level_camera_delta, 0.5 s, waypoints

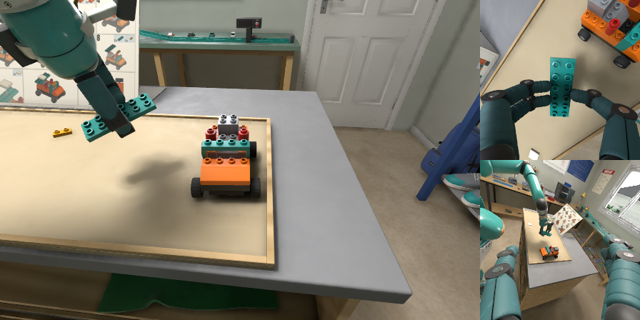R 257 -168 72, -82 23 53, 40 -43 81, 126, tips 0 -75 146, 12 74 147, -12 74 147. L -164 133 291, 7 91 40, 57 30 -77, 25, tips 0 23 129, 12 -20 130, -12 -19 130. Base. Head 5 35. Camera 239, 0 58 81, 100 0 0

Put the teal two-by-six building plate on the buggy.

R500500500 L608497535492548513497t500499500i500501500m500501500 B500500500
